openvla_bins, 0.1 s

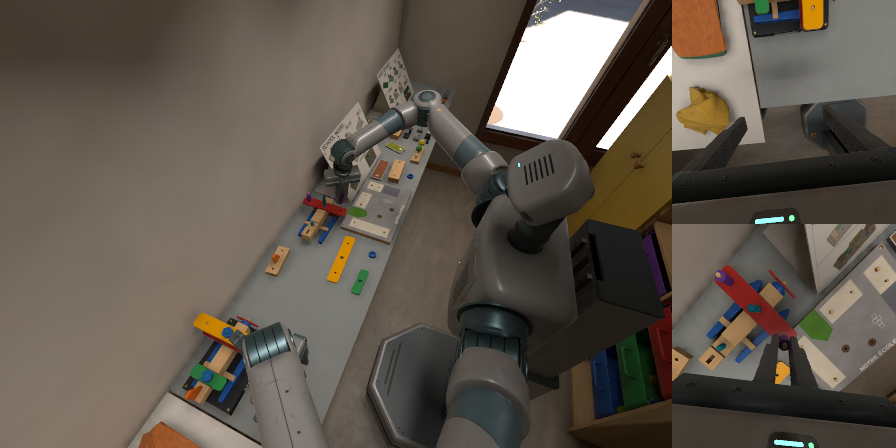R 18 -101 1283, -2 55 84, 98 -17 14, 17. L -101 364 682, 1 65 76, 36 -71 60, 128. Base. Camera 1052, 0 -65 -76

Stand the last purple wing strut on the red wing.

128 131 132 128 128 128 0 128 128 128 128 128 128 255 128 128 128
